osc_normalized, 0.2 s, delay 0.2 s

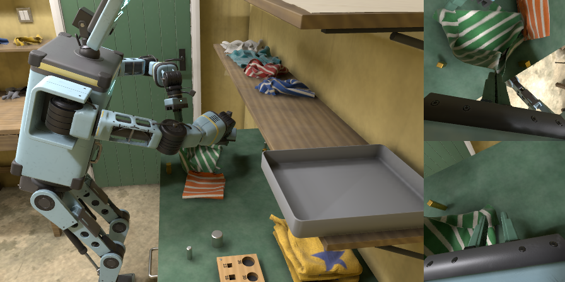R 586 145 849, 6 62 -78, 99 -15 -4, 27. L 392 148 947, 10 -41 -91, -59 -76 27, 2. Base. Camera 393 -1240 1600, 9 88 -47, 99 -10 0

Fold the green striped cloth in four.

[-0.001, 0.005, -0.043, 0.016, 0.014, 0.022, 0.51, 0.000, 0.000, 0.000, 0.000, 0.000, 0.000, 0.99, 0.000, 0.000, 0.000]
